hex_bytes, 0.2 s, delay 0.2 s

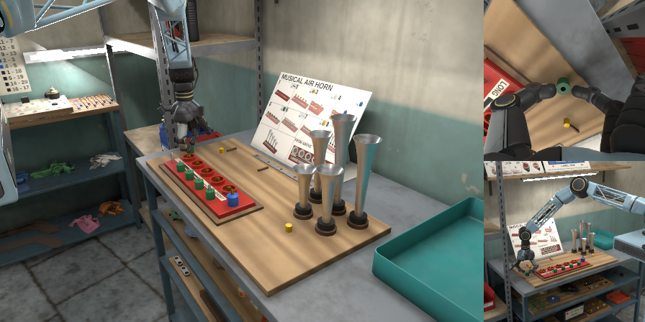R -208 482 1187, 0 100 0, 23 0 97, 25, tips 0 -26 158, 30 125 157, 0 23 160, -30 125 157. Base. Camera 523, -2 42 91, 100 4 0

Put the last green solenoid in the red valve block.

800800800800800800E248007E27F68008008008007FE7F5800800800800800800
